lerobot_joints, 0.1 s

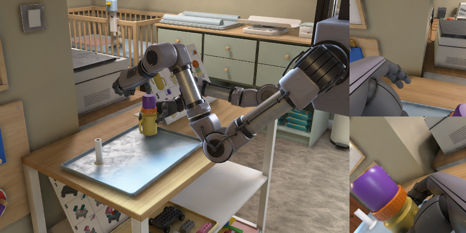R joints 44 -20 50 56 -56 6, 656 158 75, -22 93 -28, 97 23 0, 51, tips 15 15 124, 24 81 126, 5 81 125, -14 80 122, -34 75 110. L joints 37 12 112 17 -99 50, 615 286 232, 29 -49 -82, -86 -51 0, 78, tips 15 -1 125, 25 -93 126, 5 -95 126, -11 -40 65, -27 -37 58. Torso joints 402. Base. Camera -207 1194 631, 54 -75 -38, -81 -59 1
{"right_j1.pos": 43.8, "right_j2.pos": -19.7, "right_j3.pos": 50.4, "right_j4.pos": 55.7, "right_j5.pos": -55.5, "right_j6.pos": 6.3, "right_grip.pos": 53, "right_thumb_x.pos": 15.2, "right_thumb_y.pos": 15.4, "right_thumb_z.pos": 124.2, "right_index_x.pos": 23.6, "right_index_y.pos": 81.0, "right_index_z.pos": 125.9, "right_middle_x.pos": 5.0, "right_middle_y.pos": 81.0, "right_middle_z.pos": 125.4, "right_ring_x.pos": -13.8, "right_ring_y.pos": 80.3, "right_ring_z.pos": 121.9, "right_little_x.pos": -33.9, "right_little_y.pos": 74.8, "right_little_z.pos": 109.8, "left_j1.pos": 37.1, "left_j2.pos": 12.2, "left_j3.pos": 111.8, "left_j4.pos": 17.4, "left_j5.pos": -98.7, "left_j6.pos": 50.2, "left_grip.pos": 81, "left_thumb_x.pos": 15.3, "left_thumb_y.pos": -0.8, "left_thumb_z.pos": 124.5, "left_index_x.pos": 24.7, "left_index_y.pos": -93.1, "left_index_z.pos": 125.9, "left_middle_x.pos": 5.0, "left_middle_y.pos": -94.6, "left_middle_z.pos": 125.7, "left_ring_x.pos": -11.3, "left_ring_y.pos": -40.1, "left_ring_z.pos": 65.1, "left_little_x.pos": -27.0, "left_little_y.pos": -37.2, "left_little_z.pos": 58.2, "t1.pos": 402.3, "forward.pos": 0.0, "left.pos": 0.0, "turn_left.pos": 0.0}

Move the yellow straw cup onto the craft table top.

{"right_j1.pos": 38.2, "right_j2.pos": -18.0, "right_j3.pos": 62.6, "right_j4.pos": 53.8, "right_j5.pos": -61.6, "right_j6.pos": 11.1, "right_grip.pos": 37, "right_thumb_x.pos": 18.8, "right_thumb_y.pos": 55.2, "right_thumb_z.pos": 111.2, "right_index_x.pos": 23.6, "right_index_y.pos": 59.8, "right_index_z.pos": 121.8, "right_middle_x.pos": 5.0, "right_middle_y.pos": 65.2, "right_middle_z.pos": 121.6, "right_ring_x.pos": -15.8, "right_ring_y.pos": 75.2, "right_ring_z.pos": 121.6, "right_little_x.pos": -34.2, "right_little_y.pos": 74.6, "right_little_z.pos": 109.8, "left_j1.pos": 36.0, "left_j2.pos": 19.7, "left_j3.pos": 114.1, "left_j4.pos": 24.9, "left_j5.pos": -98.8, "left_j6.pos": 53.7, "left_grip.pos": 84, "left_thumb_x.pos": 15.2, "left_thumb_y.pos": 1.1, "left_thumb_z.pos": 124.5, "left_index_x.pos": 24.9, "left_index_y.pos": -94.0, "left_index_z.pos": 125.8, "left_middle_x.pos": 5.0, "left_middle_y.pos": -94.7, "left_middle_z.pos": 125.7, "left_ring_x.pos": -11.5, "left_ring_y.pos": -40.1, "left_ring_z.pos": 65.5, "left_little_x.pos": -27.2, "left_little_y.pos": -37.1, "left_little_z.pos": 58.4, "t1.pos": 402.3, "forward.pos": 0.1, "left.pos": 0.0, "turn_left.pos": 0.0}
